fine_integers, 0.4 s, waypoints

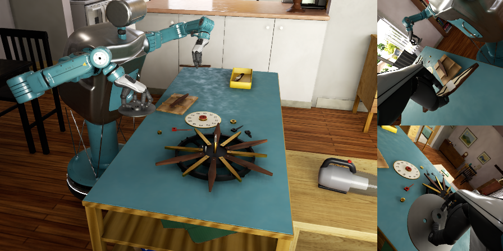R 519 -341 163, 1 0 -100, 91 42 0, 20, tips 17 22 107, 18 69 108, 6 45 62. L 438 318 140, 9 0 -100, -8 100 -1, 8, tips 15 -31 123, 16 -63 125, 7 -45 62. Base. Camera 1171 -1186 655, -41 78 -47, 88 47 1
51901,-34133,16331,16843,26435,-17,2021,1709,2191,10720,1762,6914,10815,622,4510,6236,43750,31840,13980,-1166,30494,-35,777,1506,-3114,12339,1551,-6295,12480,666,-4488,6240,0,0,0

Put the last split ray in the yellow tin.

51914,-34192,16363,16847,26444,8,511,1749,3318,10309,1908,5568,10203,624,4443,6248,43779,31780,14036,-1164,30501,-8,0,1728,-5330,11486,1930,-3891,11496,666,-4491,6231,-2627,4496,263
